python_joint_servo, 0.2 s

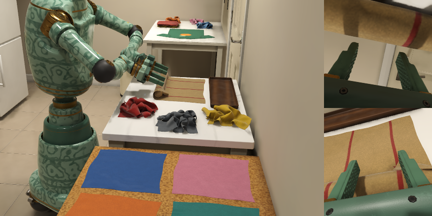R joints 67 31 -96 118 21 -107 -49, 529 -93 895, 93 0 -37, -1 -100 -1, 61. L joints 71 29 -101 117 23 -109 -46, 531 89 895, 93 0 -36, 0 100 1, 60. Torso joints 293. Base. Camera 663 -1793 1461, -7 92 -38, 100 8 2
right.servo_j([1.176, 0.541, -1.683, 2.064, 0.372, -1.876, -0.857])
right.gripper.move(0.061)
left.servo_j([1.244, 0.514, -1.760, 2.045, 0.405, -1.899, -0.802])
left.gripper.move(0.060)
torso.move(0.293)
base.move(0.000, 0.000, 0.000)

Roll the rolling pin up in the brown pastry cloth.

left.servo_j([1.245, 0.514, -1.760, 2.043, 0.406, -1.896, -0.803])
left.gripper.move(0.059)
